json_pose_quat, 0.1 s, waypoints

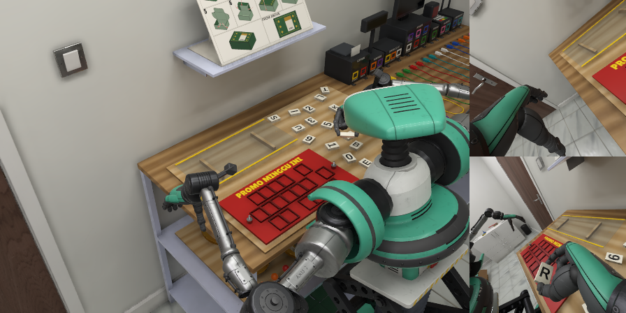R 355 -165 1010, -56 69 -46, 80 59 -8, 25, tips 15 19 124, 15 73 126, 6 45 63, -10 43 56, -22 42 51. L 419 414 981, -1 1 -100, -100 0 1, 96, tips 15 12 123, 21 -106 124, 4 -106 125, -13 -107 122, -28 -104 102. Base. Camera -387 874 1898, 62 -48 -62, -64 -77 -5
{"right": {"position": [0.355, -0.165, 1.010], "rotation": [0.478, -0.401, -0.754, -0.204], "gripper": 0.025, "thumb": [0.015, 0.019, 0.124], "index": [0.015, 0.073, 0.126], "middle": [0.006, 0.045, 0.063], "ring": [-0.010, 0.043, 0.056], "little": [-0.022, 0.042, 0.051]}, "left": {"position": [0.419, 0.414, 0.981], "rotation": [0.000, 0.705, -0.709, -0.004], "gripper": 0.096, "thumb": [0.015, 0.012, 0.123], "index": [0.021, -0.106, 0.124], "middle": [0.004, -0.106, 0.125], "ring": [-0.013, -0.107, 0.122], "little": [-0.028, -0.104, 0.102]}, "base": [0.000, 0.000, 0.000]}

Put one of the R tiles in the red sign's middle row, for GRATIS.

{"right": {"position": [0.355, -0.085, 1.011], "rotation": [0.436, -0.497, -0.731, -0.172], "gripper": 0.010, "thumb": [0.016, 0.030, 0.122], "index": [0.017, 0.062, 0.124], "middle": [0.006, 0.045, 0.064], "ring": [-0.011, 0.043, 0.057]}, "left": {"position": [0.419, 0.414, 0.982], "rotation": [0.000, 0.708, -0.707, 0.000]}}
